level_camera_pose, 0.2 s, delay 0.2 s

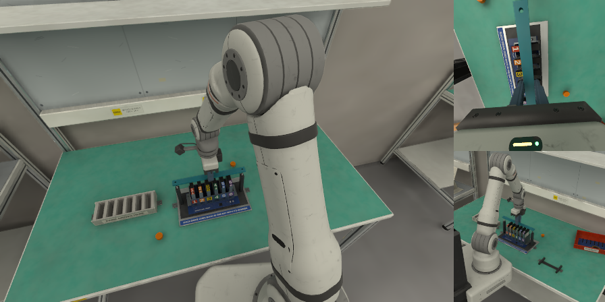R -62 617 460, 0 100 -2, -23 2 97, 20. Base. Camera 775, 0 73 68, 100 0 0
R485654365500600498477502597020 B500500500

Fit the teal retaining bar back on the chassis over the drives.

R485656365500600500477500597000
